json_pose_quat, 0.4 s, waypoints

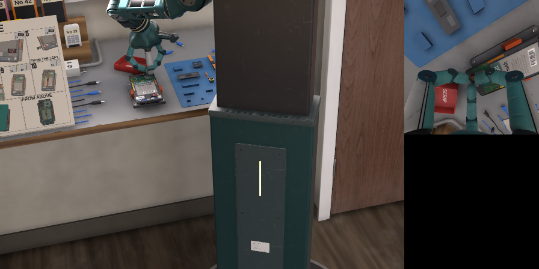R 271 427 32, 0 0 -100, -86 52 0, 13, tips 0 -15 136, 12 7 136, -12 7 136. Base. Camera -1395 -237 979, 80 24 -55, 26 -96 -5
{"arm": {"position": [0.271, 0.427, 0.032], "rotation": [0.002, 0.491, -0.871, 0.000], "gripper": 0.013, "thumb": [0.000, -0.015, 0.136], "index": [0.012, 0.007, 0.136], "middle": [-0.012, 0.007, 0.136]}, "base": [0.000, 0.000, 0.000]}

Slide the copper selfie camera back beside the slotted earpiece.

{"arm": {"position": [0.271, 0.427, 0.026], "rotation": [0.001, 0.491, -0.871, 0.000], "middle": [-0.013, 0.007, 0.136]}}
